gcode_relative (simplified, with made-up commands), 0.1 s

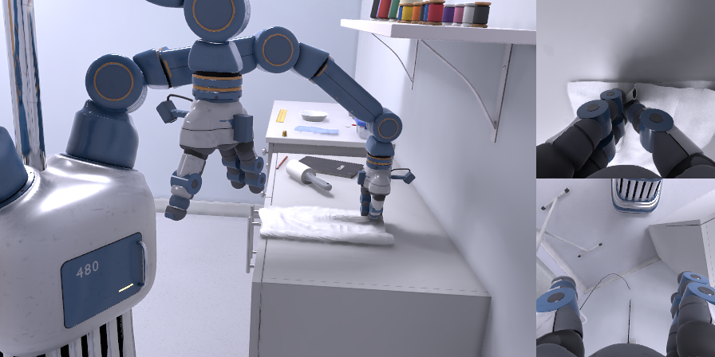R 490 -80 1120, 0 0 -100, 0 100 0, 115, tips 0 -72 116, 15 70 117, -15 70 117. L 451 592 887, -3 4 -100, 59 -80 -5, 0, tips 0 8 118, 16 -9 120, -16 -9 120. Camera 891 -590 1336, -51 81 -29, 84 55 5

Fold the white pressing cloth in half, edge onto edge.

T2 G91 G1 X-4.1 Y4.7 Z1.4
T2 M100 (thumb) 0.0 -3.2 -1.1
T2 M100 (index) 0.0 1.7 -0.9
T2 M100 (middle) 0.0 1.7 -0.9
